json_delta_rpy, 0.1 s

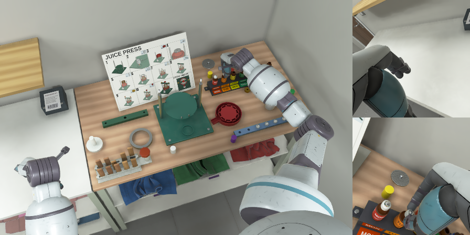R 398 -942 99, 1 0 -100, 57 -82 1, 2, tips 21 43 153, 24 74 155, 9 56 79. L 807 -32 289, 0 0 -100, -100 0 0, 119, tips 21 14 152, 30 -130 154, 6 -130 154. Base. Camera 157 163 1406, 23 -48 -84, -91 -41 -1

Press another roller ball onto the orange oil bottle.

{"right": {"position": {"x": 0.1, "y": 0.0, "z": 5.2}, "grip": 0.00, "thumb": {"thumb_x": 0.0, "thumb_y": -2.7, "thumb_z": 1.6}, "index": {"index_x": -0.1, "index_y": 3.1, "index_z": 1.6}}}
